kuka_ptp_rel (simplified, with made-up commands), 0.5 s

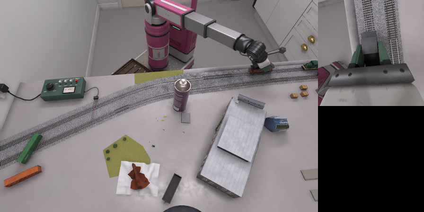R joints -75 101 180 193 37 -80 120, 77 954 60, -48 47 -74, 70 72 0, 35. Camera 1014 952 832, -38 -34 -86, -64 77 -2

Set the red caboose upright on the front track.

PTP_REL {A1 -0.06, A2 -0.41, A3 -1.9, A4 -1.9, A5 0.02, A6 1.13, A7 0.28}
GRIP(25.3)
